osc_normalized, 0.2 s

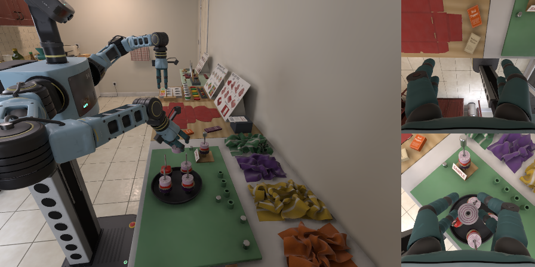R 469 -150 1053, 41 41 -81, 71 -70 0, 31, tips 19 -23 131, 19 24 131, -19 26 131, -19 -26 131. L 401 304 1170, 0 0 -100, 0 -100 0, 112, tips 19 66 131, 19 -66 131, -19 -66 131, -19 66 131. Base. Camera 455 -787 1444, 13 87 -48, 99 -14 2

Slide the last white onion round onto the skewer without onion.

[-0.153, 0.020, -0.047, 0.000, -0.002, 0.082, 0.45, 0.000, 0.000, 0.000, 0.000, 0.000, 0.000, 0.000, 0.000, 0.000, 0.000, 0.000, 0.000, 0.000, 0.000, 0.000, 0.000, 0.000, 0.000, -1.00, 0.000, 0.000, 0.000, 0.000, 0.000, 0.000, 0.000, 0.000, 0.000, 0.000, 0.000, 0.000, 0.000, 0.000, 0.000]
